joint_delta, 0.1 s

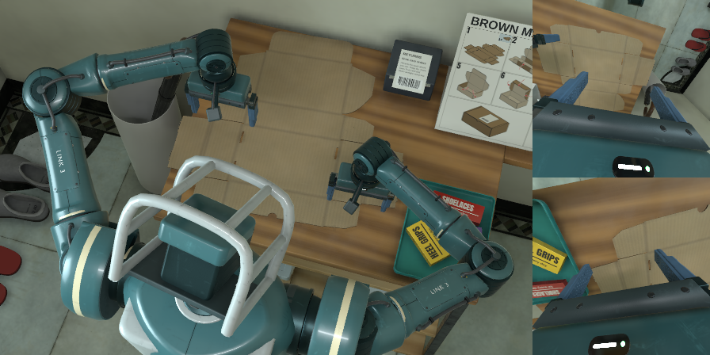R joints 67 47 -75 108 77 -90 55, 427 -178 84, -1 7 -100, -7 100 7, 110. L joints 115 32 -93 98 113 -97 66, 432 114 319, 0 0 -100, 0 100 0, 110. Torso joints 332. Base. Camera -292 -230 1613, 42 15 -89, 28 -96 -3

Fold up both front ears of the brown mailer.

R500498500499500499500500 L467532489547471535512490 B500500500
